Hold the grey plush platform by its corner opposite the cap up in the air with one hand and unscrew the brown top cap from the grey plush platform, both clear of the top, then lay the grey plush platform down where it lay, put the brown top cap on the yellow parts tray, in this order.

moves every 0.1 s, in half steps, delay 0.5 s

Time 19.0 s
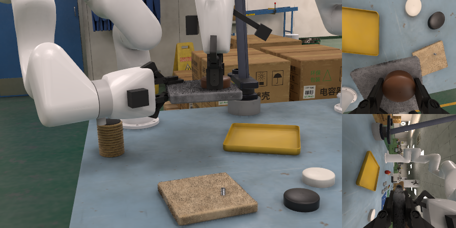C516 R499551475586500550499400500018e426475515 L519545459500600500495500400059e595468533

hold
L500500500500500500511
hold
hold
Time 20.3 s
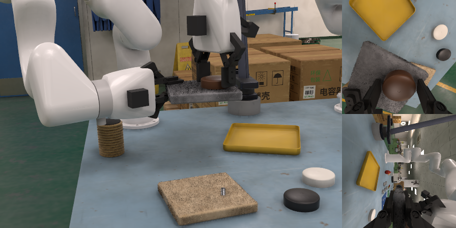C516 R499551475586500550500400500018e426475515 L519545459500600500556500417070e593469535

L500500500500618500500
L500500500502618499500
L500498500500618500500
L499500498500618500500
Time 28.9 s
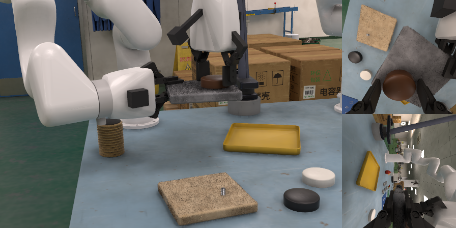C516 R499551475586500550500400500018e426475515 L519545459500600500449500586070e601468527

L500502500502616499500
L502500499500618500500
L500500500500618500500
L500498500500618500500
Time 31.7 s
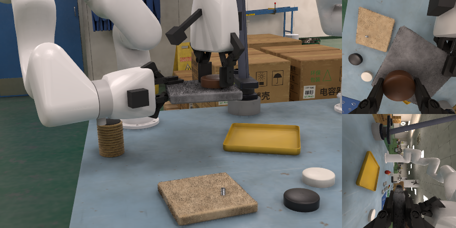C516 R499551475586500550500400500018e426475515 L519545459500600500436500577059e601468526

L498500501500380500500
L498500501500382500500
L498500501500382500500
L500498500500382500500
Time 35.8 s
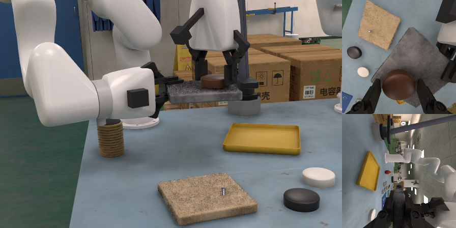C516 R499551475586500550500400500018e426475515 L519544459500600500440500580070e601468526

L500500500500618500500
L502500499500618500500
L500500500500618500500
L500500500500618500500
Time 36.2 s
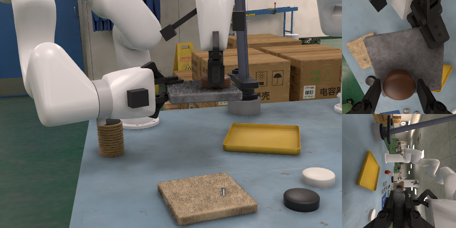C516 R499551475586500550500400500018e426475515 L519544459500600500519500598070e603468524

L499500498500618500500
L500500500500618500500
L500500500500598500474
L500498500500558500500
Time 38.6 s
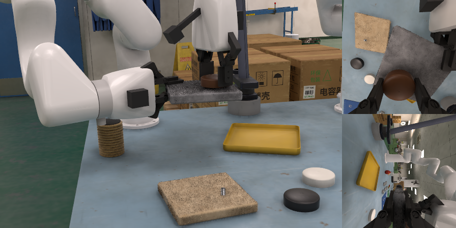C516 R499551475586500550500400500018e426475515 L519544459500600500444500583059e601468526

L500500500500380500500
L500500500500382500500
L500500500500382500500
L500500500500380500500
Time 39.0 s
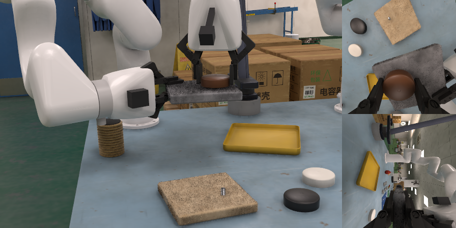C516 R499551475586500550500400500018e426475515 L519544459500600500401500515059e599467528

L500500500500382500500
L500500500502380499500
L500500500502380499500
L500500500500382500500
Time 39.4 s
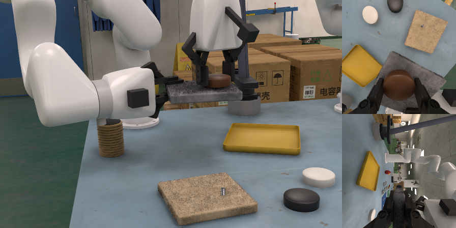C516 R499551475586500550500400500018e426475515 L519544459500600500423500437059e597468531

L500500500500406500500
L500500500500450500500
hold
hold
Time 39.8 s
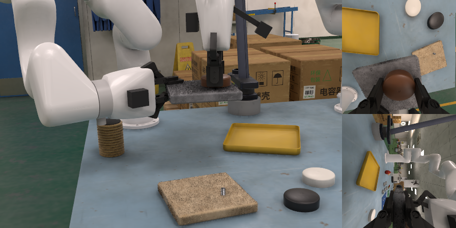C516 R499551475586500550500400500018e426475515 L519544459500600500496500400059e595468533

hold
L500500500500502500511
hold
hold
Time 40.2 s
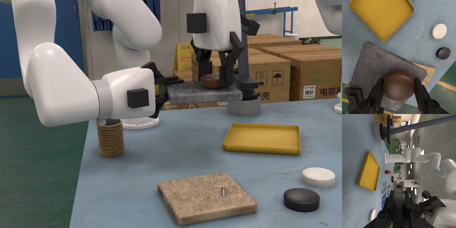C516 R499551475586500550500400500018e426475515 L519544459500600500556500417059e593468535

hold
hold
hold
L500498500500524500500
L500500500500568500500
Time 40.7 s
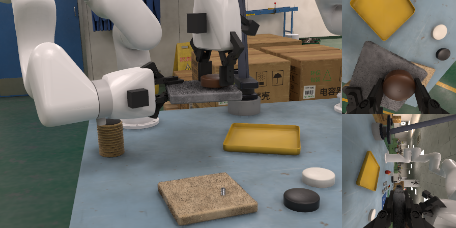C516 R499551475586500550500400500018e426475515 L519544459500600500556500417061e593468535

L500500500500602500500
L500500500500616500500
L501500502500618500500
L500500500500618500500
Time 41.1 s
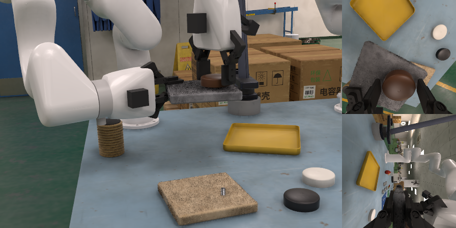C516 R499551475586500550500400500018e426475515 L519544459500600500556500417070e593468535

L500502500500616500500
L500500500500618500500
L500498500500618500500
L500500500500618500500e504500494
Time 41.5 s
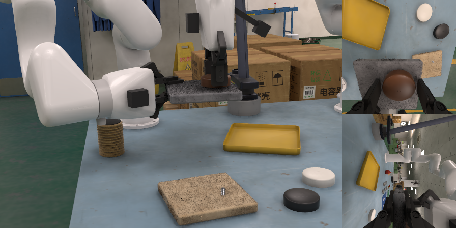C516 R499551475586500550500400500018e426475515 L519544459500600500498500400070e595468533

L500500500500618500500
L500500500500618500500
L502500499500618500500
L500500500500618500500
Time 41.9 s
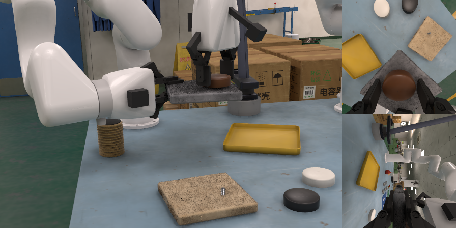C516 R499551475586500550500400500018e426475515 L519544459500600500426500433070e597468531

L500500500500618500500
L500500500500616500500
L500500500500618500500
L500502500500616500500
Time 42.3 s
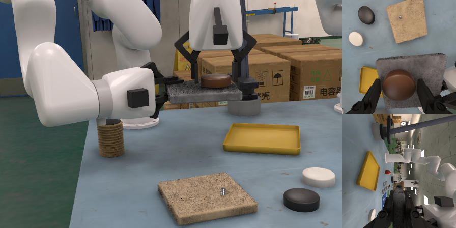C516 R499551475586500550500400500018e426475515 L519544459500600500401500510070e599468529

L500502500500618500500
L500500500500618500500
L500500500500618500500
L500500500500616500500
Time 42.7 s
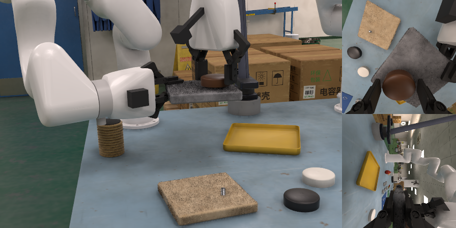C516 R499551475586500550500400500018e426475515 L519544459500600500440500580070e601468527

L500500500500618500500
L500500500500618500500
L500500500499616498500
L500500500499616498500
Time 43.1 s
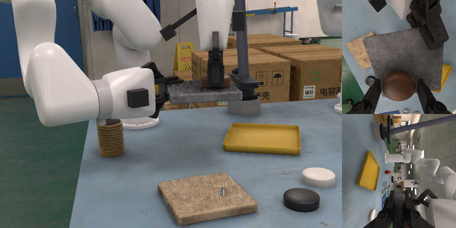C516 R499551475586500550500400500018e426475515 L519544459500600500519500598070e603468524

L498500501500618500500
L501500497500618500500
L502502499502596499474
L499500503500558500500
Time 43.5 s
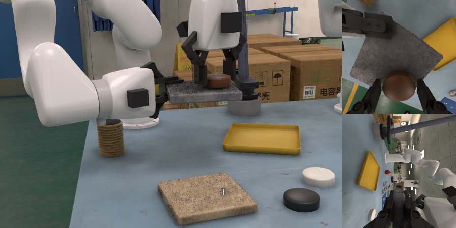C516 R499551475586500550500400500018e426475515 L519544459499600500585501552070e605468522

L499498498500500500500
L500500500500438500500
L500500500500398500500
L501500502500382500500
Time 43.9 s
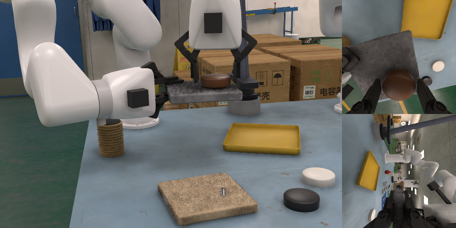C516 R499551475586500550500400500018e426475515 L519544459500600500596500473070e607469519

L500500500500382500500e484494519
L500500500500380500500
L500500500500382500500
L500498500500380500500
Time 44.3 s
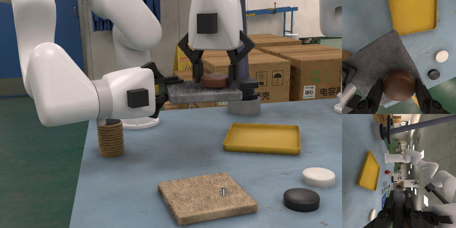C516 R499551475586500550500400500018e426475515 L519544459500600500594500466060e607470518

L500498500500382500500
L500500500500380500500
L500500500500380500500
L500500500500382500500
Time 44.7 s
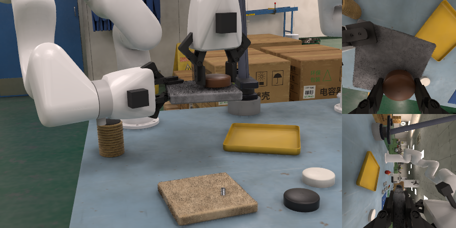C516 R499551475586500550500400500018e426475515 L519544459500600500589500546059e604469522

L500500500500380500500
L500500500500382500500
L500500500500380500500
L500500500500382500500
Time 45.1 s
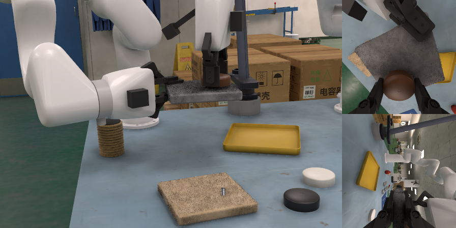C516 R499551475586500550500400500018e426475515 L519544459500600500524500597059e602468524

L500500500500382500500
L500498500500382500500
L500498500500382500500
L500498500500382500500
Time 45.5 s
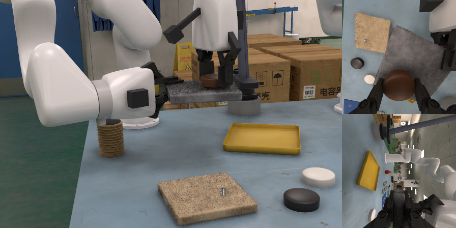C516 R499551475587500550500400500018e426475515 L519544459500600500444500583059e601468526

L500500500500382500500
L500500500500382500500
L500500500500380500500
L500500500500380500500
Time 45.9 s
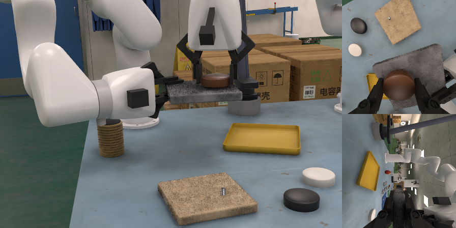C516 R499551475586500550500400500018e426475515 L519544459500600500401500514059e599468528

L500500500500382500500
L500500500500380500500e484504515
L500500500500380500500
L500500500500380500500
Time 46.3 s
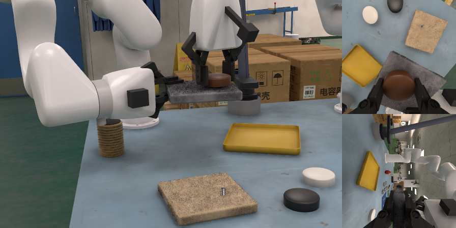C516 R499551475586500550500400500018e426475515 L519544459500600500423500437059e597468531

L500500500500406500500
L500500500500450500500
hold
hold
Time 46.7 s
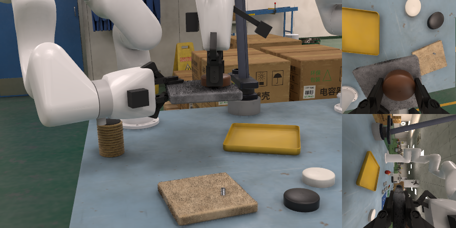C516 R499551475586500550500400500018e426475515 L519544459500600500495500400059e595468533

hold
L500500500500500500511
hold
hold
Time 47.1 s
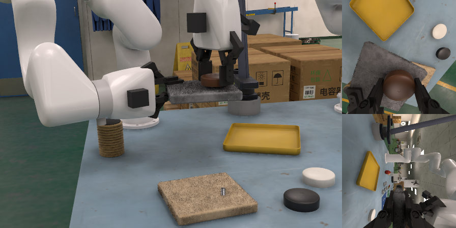C516 R499551475586500550500400500018e426475515 L519544459500600500556500417059e593468535

hold
hold
hold
L500498500500524500500
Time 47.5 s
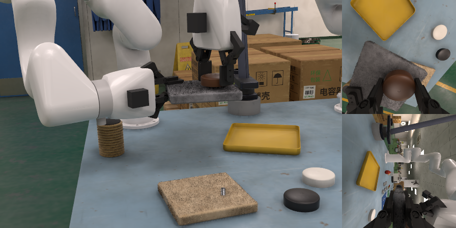C516 R499551475586500550500400500018e426475515 L519544459500600500556500417061e593468535

L500500500500568500500
L500498500500604500500
L501500502500616500500
L500500500500618500500
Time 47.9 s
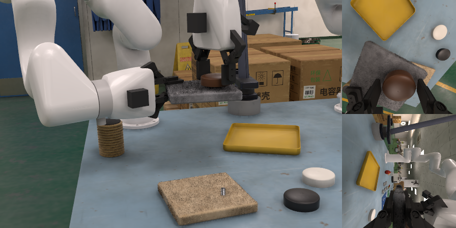C516 R499551475586500550500400500018e426475515 L519544459500600500556500417070e593468535

L500500500500620500500
L500500500500618500500
L500500500500618500500
L500500500500616500500
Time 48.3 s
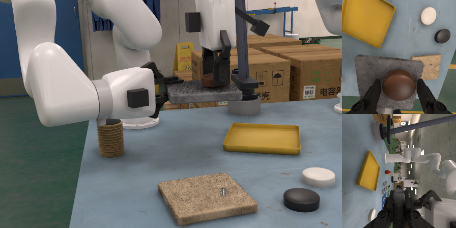C516 R499551475586500550500400500018e426475515 L519544459500600500509500400070e594468534

L500500500500618500500
L500498500500618500500
L502500499500618500500
L500500500500618500500
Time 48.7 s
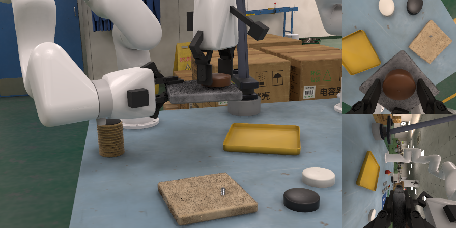C516 R499551475586500550500400500018e426475515 L519544459500600500433500426070e596468531

L498500501500618500500
L500500500500618500500
L502502499500618500500
L500502500500616500500
